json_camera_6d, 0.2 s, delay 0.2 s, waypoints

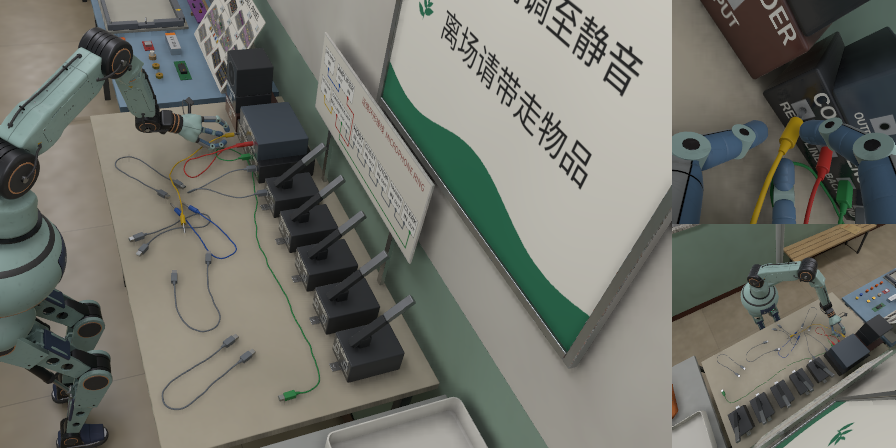R -364 -285 2158, 79 14 60, 56 23 -79, 30, tips 0 -23 146, 20 11 147, -20 12 147. Base. Camera 1358, 13 -72 -69
{"arm": {"position": [-0.364, -0.285, 2.158], "rotation": [0.247, -0.963, -0.109, 0.561, 0.234, -0.794], "gripper": 0.030, "thumb": [0.000, -0.023, 0.146], "index": [0.020, 0.011, 0.147], "middle": [-0.020, 0.012, 0.147]}, "base": [0.000, 0.000, 0.000]}

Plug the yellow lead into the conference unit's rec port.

{"arm": {"position": [-0.365, -0.287, 2.157], "rotation": [0.244, -0.963, -0.111, 0.558, 0.233, -0.796], "gripper": 0.026, "thumb": [0.000, -0.019, 0.146], "index": [0.017, 0.009, 0.147], "middle": [-0.016, 0.010, 0.147]}, "base": [0.000, 0.000, 0.000]}
